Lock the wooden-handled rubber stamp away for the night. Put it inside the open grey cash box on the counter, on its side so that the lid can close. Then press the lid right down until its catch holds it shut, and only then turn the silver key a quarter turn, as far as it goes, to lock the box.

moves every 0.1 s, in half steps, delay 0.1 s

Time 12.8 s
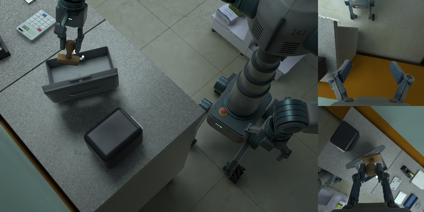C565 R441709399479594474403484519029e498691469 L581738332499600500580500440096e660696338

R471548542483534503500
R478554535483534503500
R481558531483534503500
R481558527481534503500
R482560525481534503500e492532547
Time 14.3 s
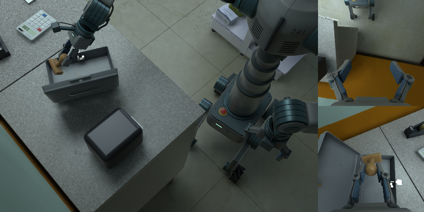C565 R424761420440575471465508593029e490720509 L581738332500600500580500440096e660696338

R499550508488526502500
R501532504491518503500
R502516502496510501500
hold
hold
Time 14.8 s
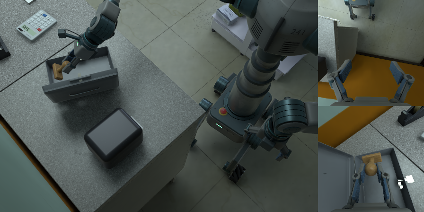C565 R423774422434571476484517597029e489725508 L581738332500600500580500440096e660696338

hold
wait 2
R502494498
hold
hold
R504498501498502502500
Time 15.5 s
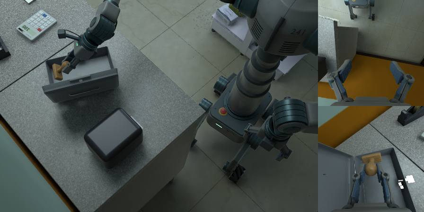C565 R423774421434571477484517597029e489725508 L581738332500600500580500440096e660696338

R506510503496508501500
R506524503494512501500
R506542503492516501500
R506556503491516503500
R508556501496510501500
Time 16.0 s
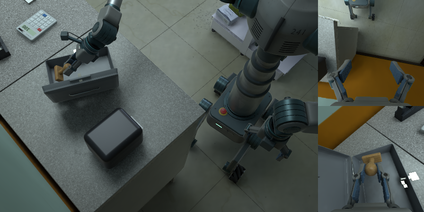C565 R423780422432570479492521597029e488726507 L581738332500600500580500440096e660696338

R512546502498504500500
R520538503
R526532504
R524530504e495502491
R515530505500502498519
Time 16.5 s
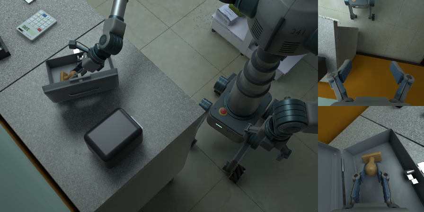C565 R426792422429568481496524597029e487730505 L581738332500600500580500440096e660696338

R508518503
hold
R503502505
hold
hold
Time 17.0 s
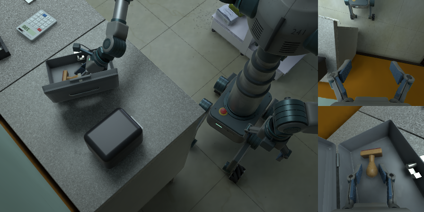C565 R428796422429568481497524597047e487730504 L581738332500600500580500440096e660696338

R506478503
R512454504
R521422507503498494500
R533406509508494489500
R543396511513490480500
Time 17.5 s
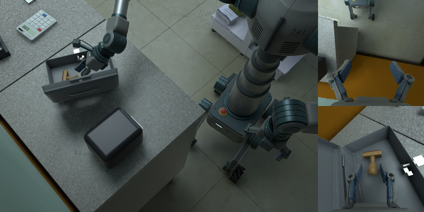C565 R430788423431570482497523597048e488729508 L581738332500600500580500440096e660696338

R549398510516488474507e506464503
R554400507517488472500
R558398503519488471500
R561402498519488471500
R562404490519488471500
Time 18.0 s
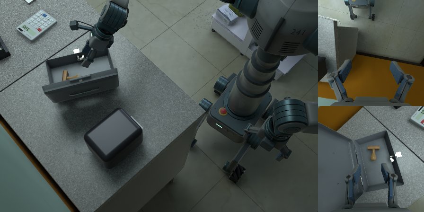C565 R443762425450586486491511599055e490721510 L581738332500600500580500440096e660696338

R565408476519488471500
R565412462519488469500e505430422
R556430440519488471500e506434398
R545448420519486473500e510448378
R531478410517488472500e511470366
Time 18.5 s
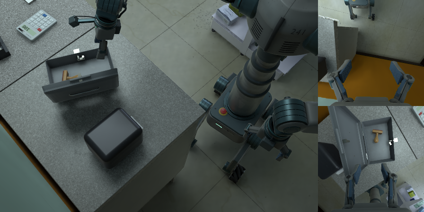C565 R458739417477597497481499598055e490705493 L581738332500600500580500440096e660696338

R516498411514490476500e517486369
R506512436511492482500
R502516464506494489500
R500510486
R500500498500500500500
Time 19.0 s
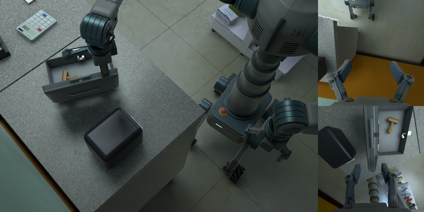C565 R462739398497600508472492596055e494702465 L581738331500600500580500440096e660696338

hold
hold
hold
hold
R504498503
R503498505
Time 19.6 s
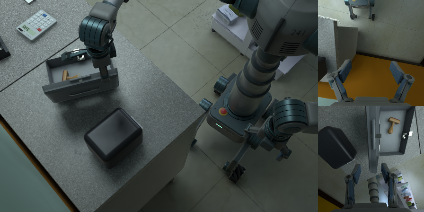C565 R461740396498600508471492595055e494702464 L581738332500600500580500440096e660696338

hold
hold
hold
R501518504
R501540506500498500483
R500556512
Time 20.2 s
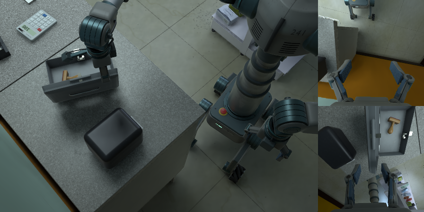C565 R461740397497600508471492595055e493703465 L581738332500600500580500440096e660696338

R497552518496500499500
R492526535488500496500
R485498554481500495500
R478490573475500492500
R474496587469500489508
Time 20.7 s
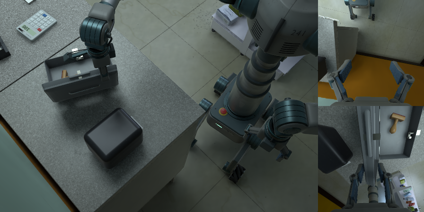C565 R459751404499600500470499595038e489709478 L581738331500600500580500440096e660696338

R471508593467500489500
R472518589467500489507
R475532581469500489500
R478542575469500489509
R481552568469500489500
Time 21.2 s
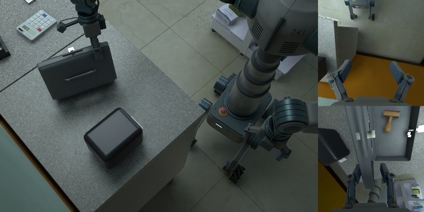C565 R452756427509595471471530591050e489722508 L581738332500600500580500440096e660696338

R483554558469500491507
R486558548469500491500
R489560543469500491506
R493552531473500492500
R496544524479500493500
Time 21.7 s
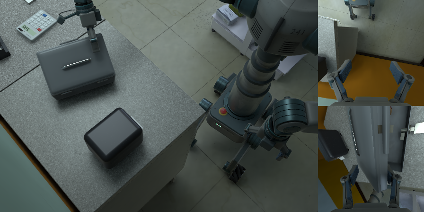C565 R447772442517582445475558578072e496734527 L581738332500600500580500440096e660696338

R496526524488500496500
R493514529494502499500
R494518527
R497526520500500500500
R500534510
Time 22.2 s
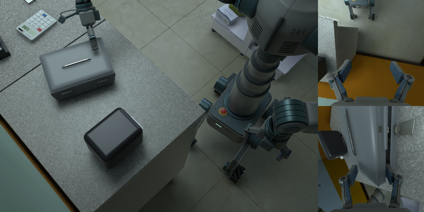C565 R445780449519574436478567571071e499736531 L581738332500600500580500440096e661696338

R501542504
R502538500
R502542500
R502542500
hold
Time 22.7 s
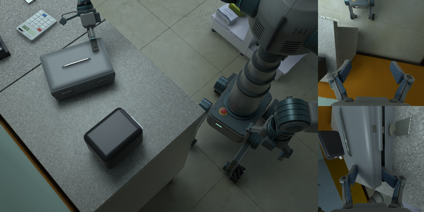C565 R445785450520571432478571567069e499737531 L582738332499600500580501440096e660696338

hold
hold
R502540502
R502544502
R502548502
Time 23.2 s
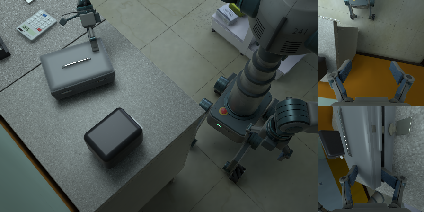C565 R445786450521569431479572566070e498737530 L582738332499600500580501440096e660696338

R496502499500500500500
L494500501
hold
hold
R504504503
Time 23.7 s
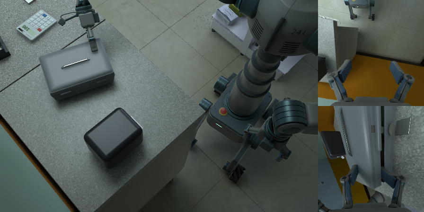C565 R444785450521568430479573565068e498737531 L581738332500600500580500440096e660696338

hold
R504500503
R503488505
R501474506
R501466508504498501500 L504496501
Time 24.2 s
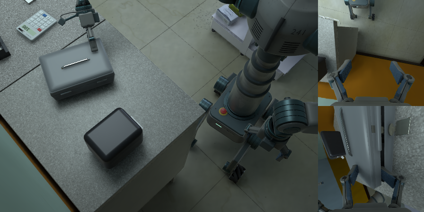C565 R444785450521569430479573565067e499737531 L581738332500600500580500440096e660696338

R498468512504496501500
R498480512504496501500
hold
hold
R498498512504494501500
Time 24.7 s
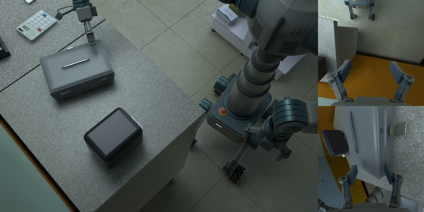C565 R442780453522571433477571567071e498736531 L581738332500600500580500440096e660696338

R491500521506490503500
R488510522508490503500
R491520521508490503500
R496530512
R501536504
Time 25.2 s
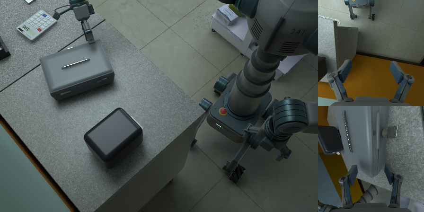C565 R440782457525574437472568568071e497736528 L581738332500600500580500440096e660696338

R504532501
R504524501 L504496501
hold
R504520501
hold
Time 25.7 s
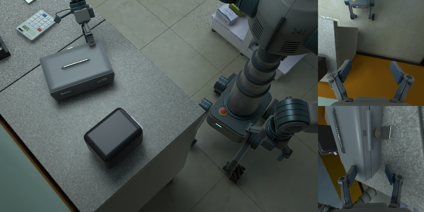C565 R440788458526573437471569567074e496736527 L582738332499600500580500440096e660696338

hold
R501498506
R498480512508500501500
R495476519502510500500
R494478523496520497500
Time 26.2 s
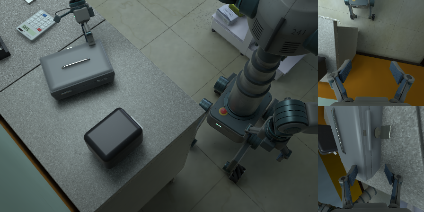C565 R439787459527573438471568568071e496736527 L581738331500600500580500441096e660696338

R496486522495528495500
R498490512493532493500
R499496508493534493500
R499496508491534492500
R498496510491534492500
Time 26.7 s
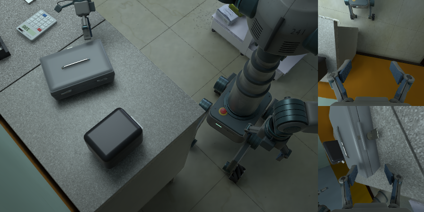C565 R437784463513569429493572569071e502737536 L581738332500600500580500440096e660696338

R498498510491534491500
R500500510491534491500e524512524
R500500510491534492500
R499498508491534492500
R501500508493534493460
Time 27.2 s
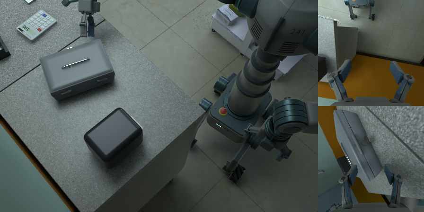C565 R436785465494563422520577561071e509739544 L581738332500600500580500440096e660696338

R500500510493534493460
R500500510491534492460
R501500508491534492469
R500502510491534491500
R498502510491534491500
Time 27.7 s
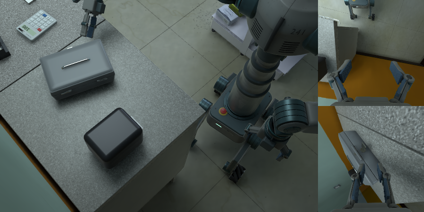C565 R436786467474558423543579545030e516739551 L581738332500600500580500440096e660696338

R498500510493534493500e513490510
R501500508493532493500
R501500508493528495500
R501500506495520495500
R501498504496514497500
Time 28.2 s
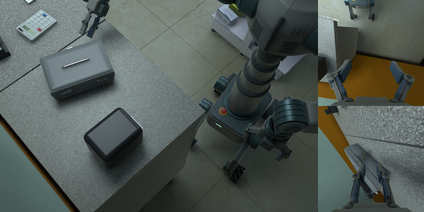C565 R435787470457556429558577525030e520734554 L581738332500600500580500440096e660696338

hold
hold
R502496500500500500500
hold
B500499501
B497491508
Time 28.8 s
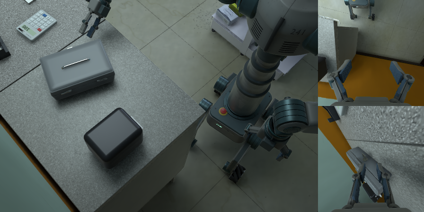C565 R434787470452555432561577518030e520732554 L581738332500600500580500440096e660696338

R504496501 B492476521
B488464531
B488461533
B490468527
B494483515
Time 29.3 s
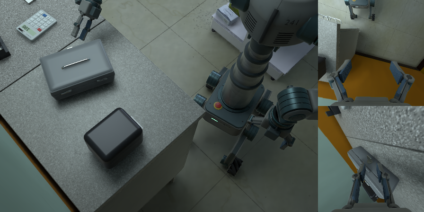C565 R425787466458555428559577524030e505732556 L584738341499600500585500448096e661696352

hold
hold
hold
hold
hold
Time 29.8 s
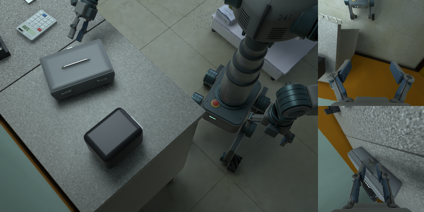C565 R425787464459555427558577525030e500731557 L586738341499600500586501449096e664697357

hold
hold
hold
hold
R500502490
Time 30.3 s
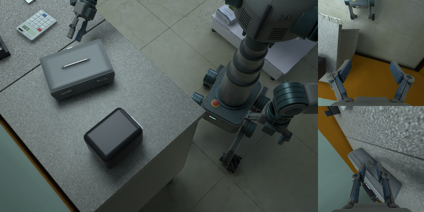C565 R423788465459555427559577525030e500732557 L583738343500600500586500449096e661696357

R495508481
R491512478
R493510483 L502498500
R495504491
R500500498
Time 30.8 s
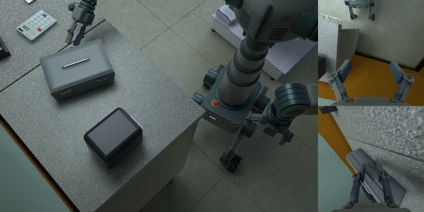C565 R421791461459555427559577525030e496733553 L584738342500600500586500449096e662696357

hold
hold
hold
R500502488
R496510477
R496512473
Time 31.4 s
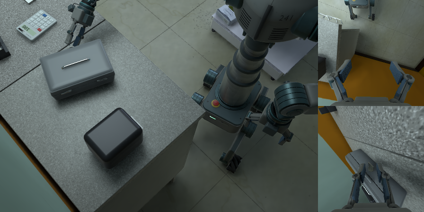C565 R420792460459555427559577525030e495733552 L584738343500600500586500449096e662696357

R498508477
R500502488
hold
hold
R504496499500500500470
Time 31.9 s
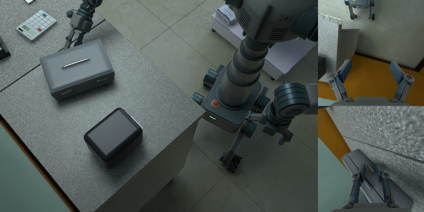C565 R419794455459555427559577525030e492733548 L584738342500600500586500449096e662696357

R502496498
hold
hold
R504498501500500498500
R504494501503500492500
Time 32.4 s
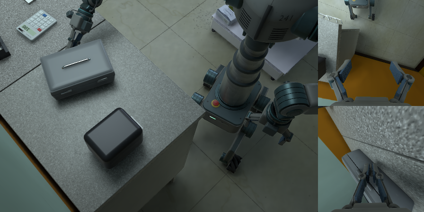C565 R419794455459555427559577525002e491734548 L584738342500600500586500449096e662696357

R502494500506500485500
R502494500508500477500
R502494500511500471500
R502494500513502468500
R502494498514502466500
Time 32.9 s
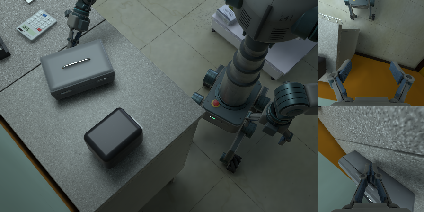C565 R419794455469566431570564530003e489733546 L584738342500600500586500449096e662696357

R502494498514502466500
R500494498514502466500
R500494498516502466500
R500494498516502466500
R500494498516502466500
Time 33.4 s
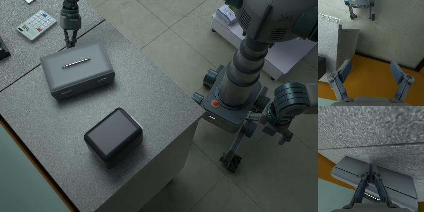C565 R419794455494581441587533537003e483735536 L584738342500600500586500449096e662696357

R500494498516502466500
R500494498515502468500
R500494498513502472500
R502494498509502479500
R502494498506502487500
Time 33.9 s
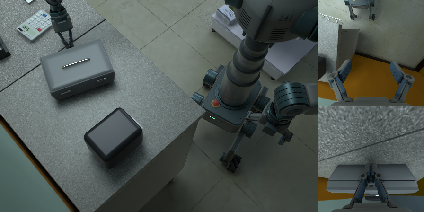C565 R418794455520586452592500539003e476739521 L584738342500600500586500449096e662696357

hold
hold
hold
R504494503503500494518
hold
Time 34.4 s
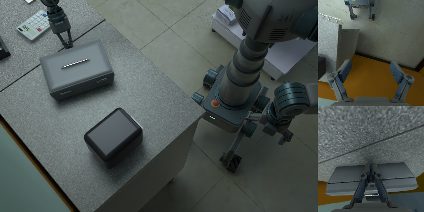C565 R418794454524586454592496539003e475740518 L584738342500600500586500449096e662696357

hold
hold
R501490504
R496474512
R493454517500502502536
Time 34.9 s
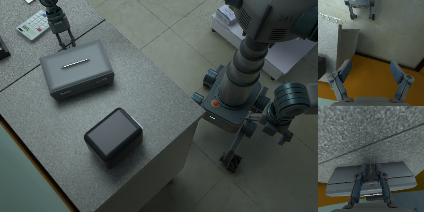C565 R418793455526585455592493539024e475740517 L584738342500600500586500449096e662696357

R495436517
R496424514500500500500
R496424510
R499438504
R502454502
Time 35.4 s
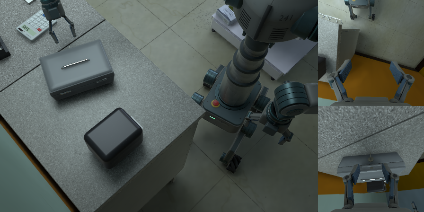C565 R415778459525585454592493538060e475736517 L584738343500600500586500449096e662696357

R504472503
R504486503
hold
hold
hold
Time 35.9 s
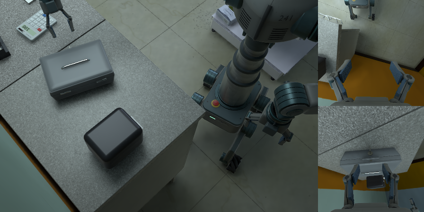C565 R415771459525586455592493538060e474735516 L584738342500600500586500449096e662696357

hold
hold
hold
hold
hold
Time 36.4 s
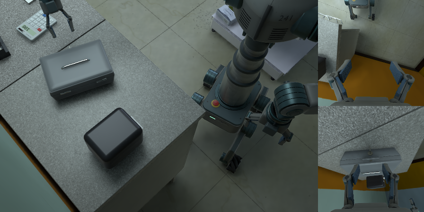C565 R415771459525585455592493538060e474735516 L584738342500600500586500449096e662696357

hold
hold
hold
hold
hold
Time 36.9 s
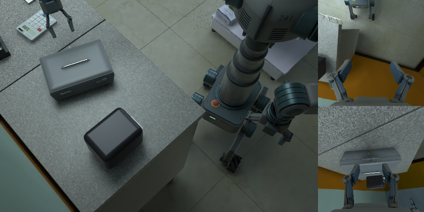C565 R415771459525585455592493538060e474735516 L584738342500600500586500449096e662696357

done
